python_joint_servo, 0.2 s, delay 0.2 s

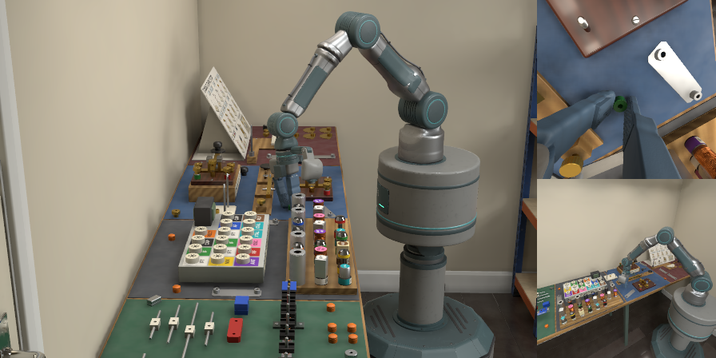R joints -27 40 98 16 44 -21, 513 302 775, -11 16 -98, -58 79 19, 19. Torso joints 63. Base. Camera 842 2542 1626, -11 -94 -32, -99 12 -1
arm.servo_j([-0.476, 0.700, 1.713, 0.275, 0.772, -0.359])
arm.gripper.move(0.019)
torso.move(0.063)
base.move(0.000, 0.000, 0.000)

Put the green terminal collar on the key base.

arm.servo_j([-0.408, 0.578, 1.797, 0.262, 0.815, -0.391])
arm.gripper.move(0.013)
